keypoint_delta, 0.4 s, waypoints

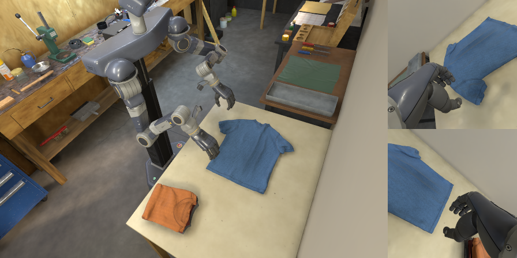R -17 906 655, 2 100 -1, 86 -2 -51, 42, tips 15 18 124, 21 75 125, 4 75 126, -12 76 122, -28 78 109. L 76 906 956, 2 100 -1, -86 2 51, 42, tips 15 -18 124, 21 -75 125, 4 -75 125, -13 -76 122, -28 -78 109. Base. Camera 1859, -8 75 66, 99 10 0

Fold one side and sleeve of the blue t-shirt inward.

R509602496500499500500499500t500500500i500500500m500500500r500500500l500500500 L503601494503500498496500502t500501501i500501500m500500500r500500500l500500500 B500500500
